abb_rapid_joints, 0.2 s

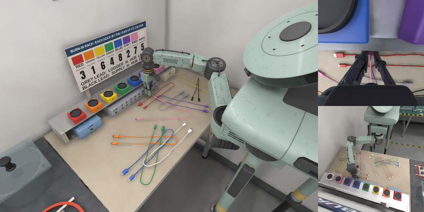R joints 58 106 -86 89 106 -93 30, 765 -114 890, 1 0 -100, 2 -100 0, 15. Torso joints 579. Base. Camera 123 525 1582, 49 -56 -67, -76 -66 -1
MoveAbsJ [58.0,106.5,-86.4,88.5,106.1,-93.1,30.2], vmax, fine, tool0;
g_MoveTo 15.0;
Set_torso [579.3];
Set_base [0.0,0.0,0.0];

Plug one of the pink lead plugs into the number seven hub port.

MoveAbsJ [58.0,106.6,-86.6,88.7,106.1,-93.4,30.3], vmax, fine, tool0;
g_MoveTo 29.0;
Set_base [-0.2,0.0,0.0];
